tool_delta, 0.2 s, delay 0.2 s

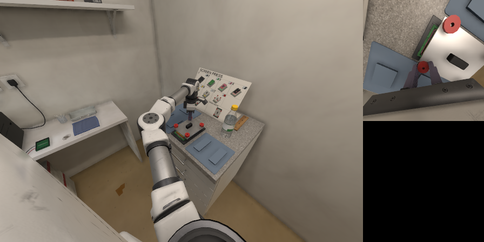R 58 496 636, 0 100 0, -10 0 -100, 26. Base. Camera 557, 0 64 77, 100 0 0

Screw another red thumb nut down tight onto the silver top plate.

R502500500500500605489 B500500500
